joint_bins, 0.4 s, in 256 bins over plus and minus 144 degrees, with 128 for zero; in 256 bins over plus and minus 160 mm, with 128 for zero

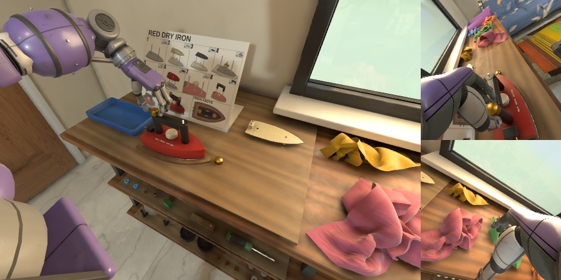R joints 99 60 -45 135 63 -100 61, 462 -202 218, 0 0 -100, 100 0 0, 96, tips 15 -12 123, 21 106 124, 4 106 125, -13 107 122. L joints 143 90 -109 80 126 -82 -78, 418 484 146, 0 0 -100, -42 91 0, 35, tips 15 -22 124, 23 -72 125, 6 -72 126, -10 -40 66. Torso joints 332. Base. Head 41 43. Camera 175 54 458, 55 48 -68, 65 -76 0

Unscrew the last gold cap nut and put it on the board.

128 128 128 128 128 128 128 255 128 128 128 128 128 128 128 128 128 128 128 128 127 114 122 114 130 109 92 83 128 125 128 128 130 128 128 130 128 128 128 128 128 128 128 128 128 128
